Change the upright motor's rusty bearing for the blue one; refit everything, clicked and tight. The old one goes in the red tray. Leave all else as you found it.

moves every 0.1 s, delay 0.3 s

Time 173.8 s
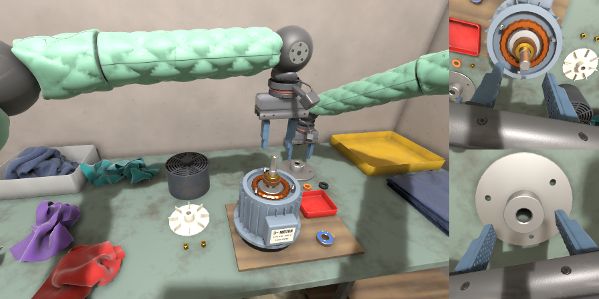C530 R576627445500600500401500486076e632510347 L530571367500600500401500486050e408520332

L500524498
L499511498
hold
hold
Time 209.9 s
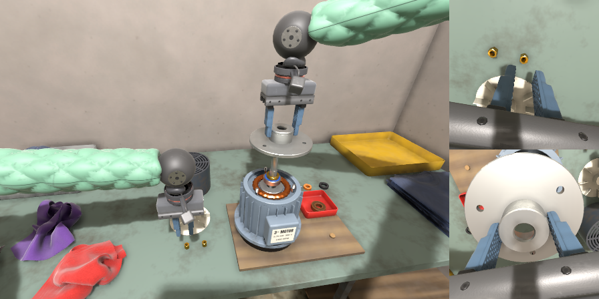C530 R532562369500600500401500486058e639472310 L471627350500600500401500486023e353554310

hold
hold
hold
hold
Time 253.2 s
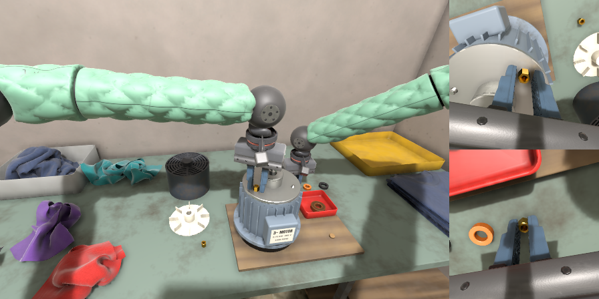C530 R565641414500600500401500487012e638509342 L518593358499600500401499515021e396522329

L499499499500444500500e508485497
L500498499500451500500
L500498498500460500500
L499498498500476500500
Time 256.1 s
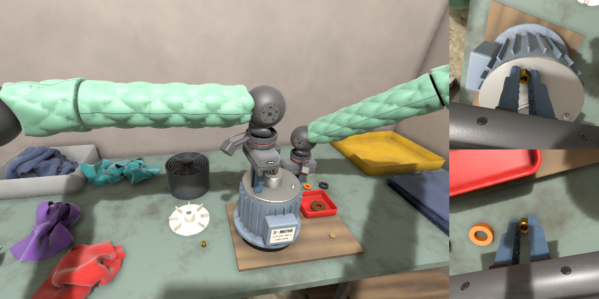C530 R565640413500600500401500487012e638509342 L518593358500600500486500599012e395533331

L500498498500555500500
L500498498500555500500
L500498498500557500500e503514503
L500498498500555500500
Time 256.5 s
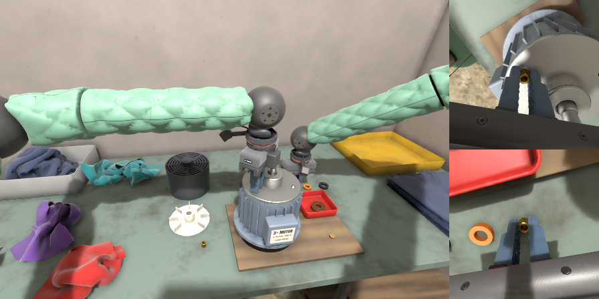C530 R565641413500600500401500487012e638509342 L518593358500600501564500577012e395538332

L500498498500556500500
L499498498500556500500e505513503
L499498498500557500500
L499498498500555500500e503510502
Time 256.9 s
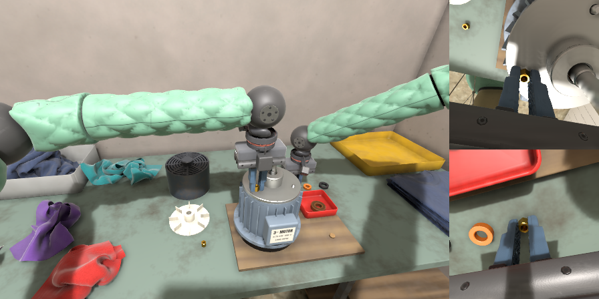C530 R565640413500600500401500487012e638509342 L518593358500600500600500497012e395544333

L500498498500551500500
L500498498500533500500
hold
L500498499500504500500
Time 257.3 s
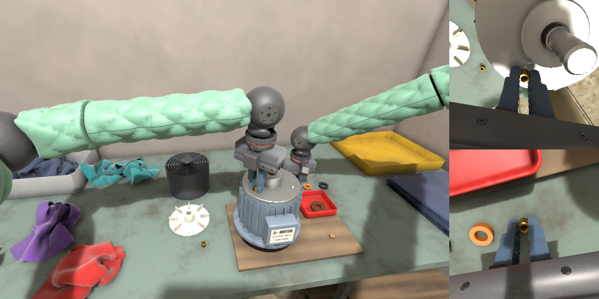C530 R565641413500600500401500487012e638509342 L518593358500600500567500426012e395547333

hold
L500498499500501500500
L500498499500501500510
L500498498500500500508
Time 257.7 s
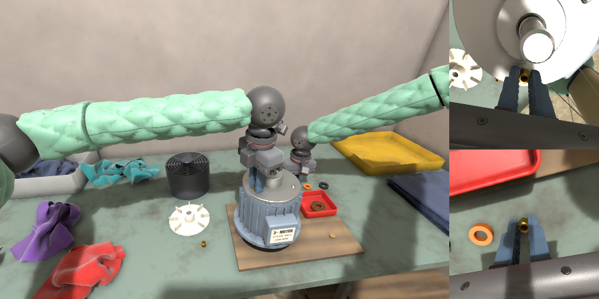C530 R565641414500600500401500487012e638509342 L518593358500600500551500414013e395548333

hold
hold
R499497498 L499497499
R499487498 L499486499
R499475499 L499474499
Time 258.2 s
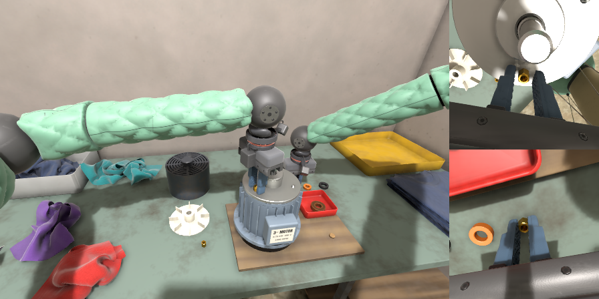C530 R565641414500600500401500487012e638509342 L518593358500600500551500414021e395547333

R500461499 L499467498500499500500e505485500
R500450498 L498468497500496500500e503483499
R499445497500499499500 L495476497500485500500
R498445496500495499500 L491485498500473500500
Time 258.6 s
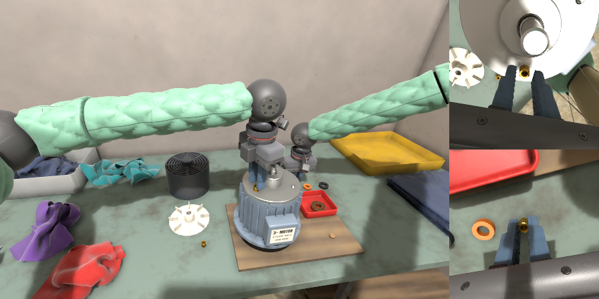C530 R564634413500600500401500487012e641506338 L518587358500600500551500414021e395543333

R497445494500488500500 L488492498500462500500
R496445490499481500500 L486494497500454500503e489489494
R494447485499470499500 L485496496500450500500e489486493
R492451480500460499500 L485497495500448500500
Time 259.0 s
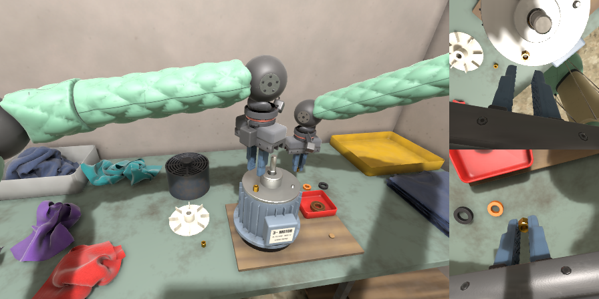C530 R564612413500600501402500482012e645501330 L516578358500600500572500431021e393538331

R491457477500452500500 L484498496500446500500
R491467475500449500500 L485499496500447500500e489490493
R490476476500448500500 L485500497500447500500e489488492
R489481475499447500500 L484500497500446501500e489488492
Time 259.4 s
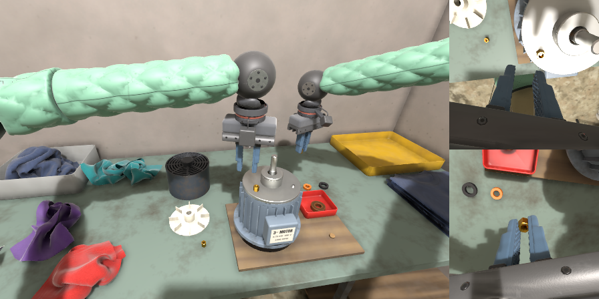C530 R561591406500600500422501438012e652501322 L510577357500600500600500499024e386531327

R489485475499448499500 L484501496500447500500e490489492
R490488475500447500500 L484501496500447500500e488488491
R490491474500446500500 L484501495500446500500e490488491
R490493474500447500500 L484501496500446500500e491488491
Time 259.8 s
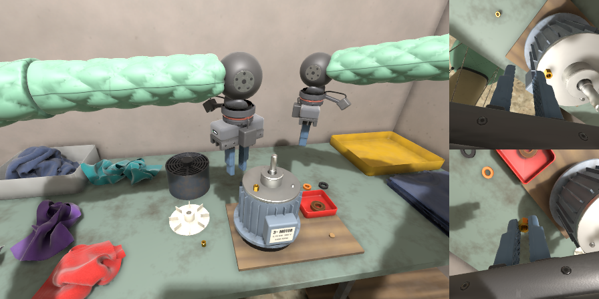C530 R558582398500600500478500402012e655505319 L504578356500600500578500563024e382526324

R490495475500448500500 L485502496500448500500e493488492
R489496475500447500500 L484504496500447500500e492489492
R489497475500447500500 L484508496500447500500e493490492
R489497475500447500500 L484512496500447500500e493492492
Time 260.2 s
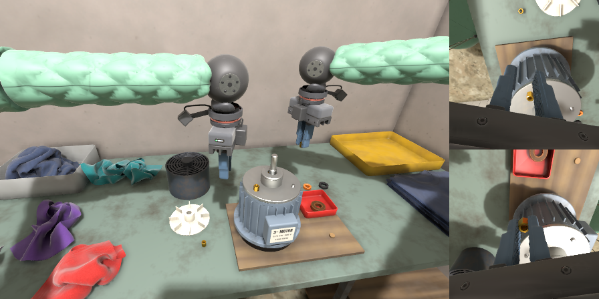C530 R553578386500600500561500421012e660511318 L497579355500600500501500600024e375518318

R490497474499447500500 L484517496500446500500e493494493
R490496475499447500500 L485522496500447500500e494497495
R490498475500446500500 L485533497500448500500e495502498
R490502475500448500500 L486542497500453500500e496509502
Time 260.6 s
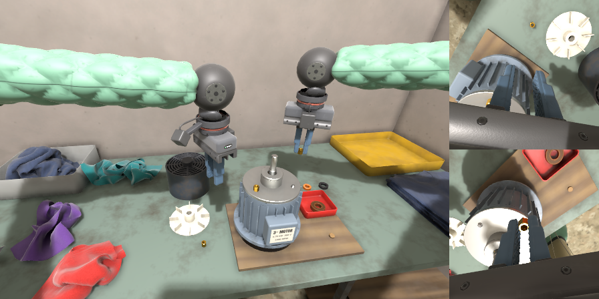C530 R549577376500600500599500487012e661515318 L490583354500600500430500572024e371512313

R490506477500452500500 L488549497500462500500e499516506
R491511480500459500500 L491552498500473500500e502523510
R494515486500473500500 L495553498500484500500e502527512
R498517493500487500500 L498549498501492500500e504529513
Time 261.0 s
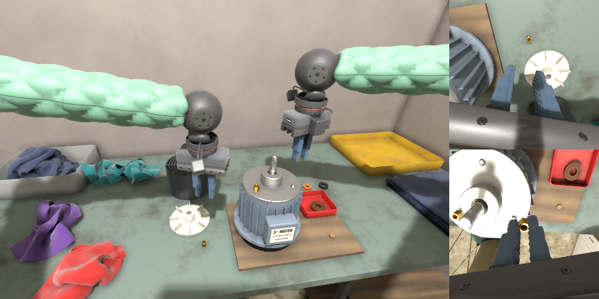C530 R545578367500600500580500559012e662518319 L485599353500600500400500508024e369514313

R499511496500495500500 L499540498501496500500e506526512
R500503498 L500528498e504520509
R499498498500500500500 L500513498e504512506
R499498498 Le502507503
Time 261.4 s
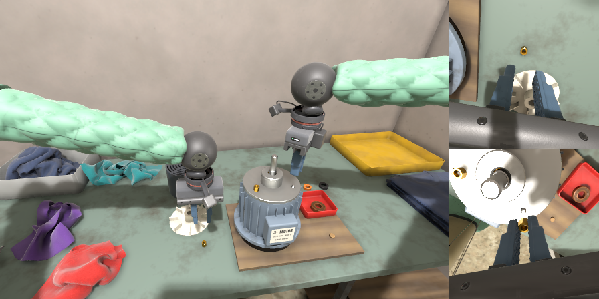C530 R543585362500600500556500583012e662520320 L483621352500600500401500486024e370524317

L499499498
hold
R500499499 L500501499
R500506499 L500511500
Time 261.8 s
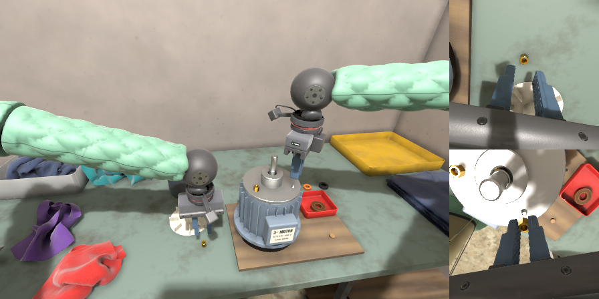C530 R543585362500600500555500583012e662520320 L483627352500600500401500485024e370526318

R500512499 L500523499
R499512499 L500528499500501500500e504519508
R499509499 L499526499e507517508
R499506498 L499517499
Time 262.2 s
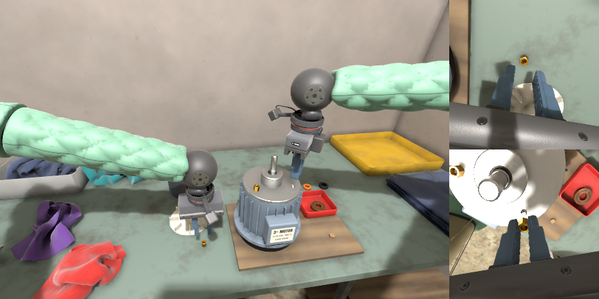C530 R543587362500600500555500583012e662521321 L483631353500600500401500485024e371530319

R500505497 L500508498
R500502498 L499502498
hold
hold
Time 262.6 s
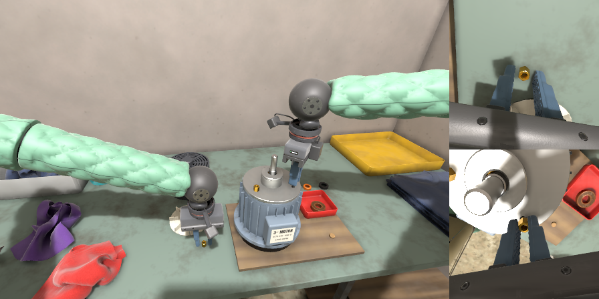C530 R543592362500600500555500583012e662522321 L483640352500600500401500486024e372534321

L500498500500500500476
hold
hold
hold
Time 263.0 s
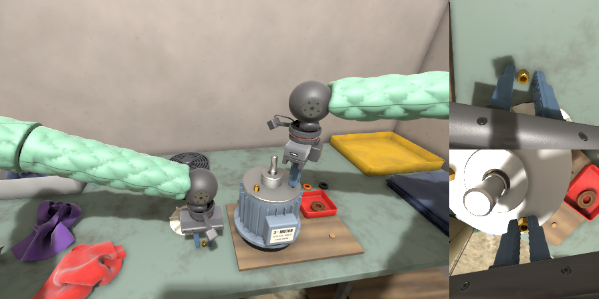C530 R543592362500600500555500583012e662522322 L483641352500600500401500486024e372535321

hold
hold
R500500498500523500500
R500500498500546500500
R500500498500555500500
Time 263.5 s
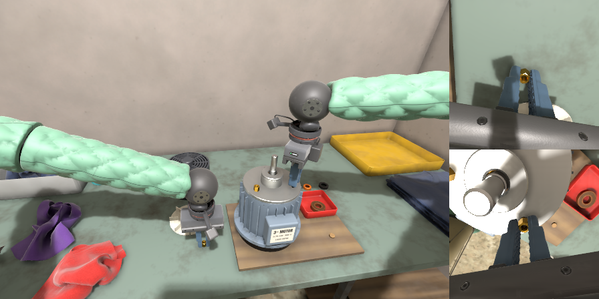C530 R543592362500600500555500583012e662522322 L483641353500600500401500486012e372534321

R500500498500556500500e496494502
R500500498500556500500
R500500498500557500500
R499500498500557500500e495490502
